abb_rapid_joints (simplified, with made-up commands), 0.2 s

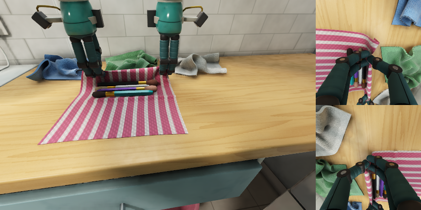R joints 83 40 -67 81 78 -88 -117, 543 -107 930, 11 -1 -99, -99 11 -11, 0, tips 0 -5 146, 12 4 147, -12 4 147. L joints 97 38 -88 76 -87 73 54, 554 72 931, 12 -2 -99, 99 -8 12, 0, tips 0 5 143, 12 -5 144, -12 -5 145. Torso joints 485. Base. Head -11 35. Camera 195 -17 1059, 80 -16 -57, -19 -98 0
T_ROB_R: MoveAbsJ [83.5,39.9,-66.8,81.2,78.1,-87.9,-116.5], v10, fine, tool0;
T_ROB_R: g_MoveTo 0.0;
T_ROB_R: Set_thumb [0.0,-5.4,145.7];
T_ROB_R: Set_index [11.5,4.2,147.4];
T_ROB_R: Set_middle [-11.5,4.4,146.7];
T_ROB_L: MoveAbsJ [97.2,37.7,-87.9,76.1,-86.9,73.1,53.9], v10, fine, tool0;
T_ROB_L: g_MoveTo 0.0;
T_ROB_L: Set_thumb [0.0,5.3,142.6];
T_ROB_L: Set_index [11.5,-4.9,144.5];
T_ROB_L: Set_middle [-11.5,-5.3,144.8];
Set_torso [484.9];
Set_base [0.0,0.0,0.0];
Set_head [-11.0,34.9];

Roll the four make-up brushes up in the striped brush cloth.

T_ROB_R: MoveAbsJ [83.2,41.0,-67.0,85.1,76.8,-87.8,-113.7], v80, fine, tool0;
T_ROB_R: Set_thumb [0.0,21.3,128.5];
T_ROB_R: Set_index [11.5,-19.2,134.0];
T_ROB_R: Set_middle [-11.5,-16.2,135.4];
T_ROB_L: MoveAbsJ [97.4,39.5,-88.2,80.7,-88.6,71.7,56.5], v100, fine, tool0;
T_ROB_L: Set_thumb [0.0,-12.6,131.8];
T_ROB_L: Set_index [11.5,10.4,136.7];
T_ROB_L: Set_middle [-11.5,10.5,136.7];
Set_base [-0.1,-0.2,0.0];
